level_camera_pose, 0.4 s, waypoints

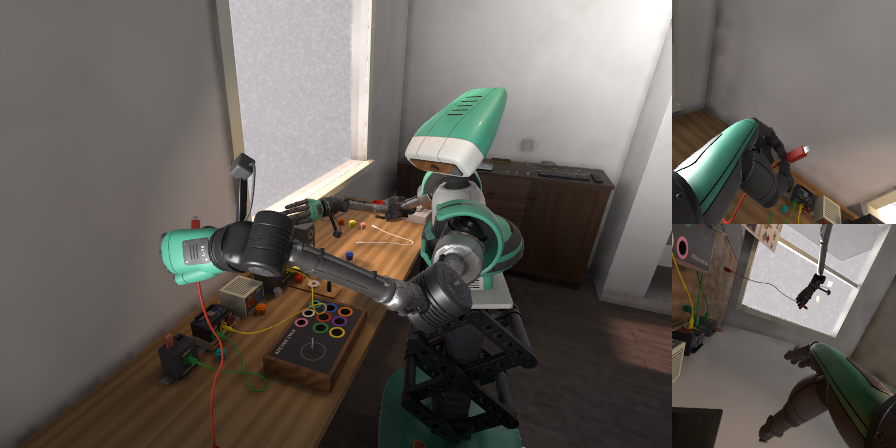R -164 468 1060, -97 14 -20, 14 -34 -93, 96, tips 15 -12 123, 21 106 124, 4 106 125, -13 107 122, -28 104 102. L -231 276 534, -24 45 86, 96 0 27, 0, tips 17 -38 107, 19 -53 108, 6 -44 67, -10 -41 60, -21 -40 54. Base. Camera 746, 0 41 91, 100 0 0
R459617515403514480514466407096t500500500i500500500m500500500r500500500l500500500 L442569383476545586596500527000t500500500i500500500m500500500r500500500l500500500 B500500500

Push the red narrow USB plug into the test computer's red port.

L440580391479551583597499525000t501495498i501504498r500499499l500499499
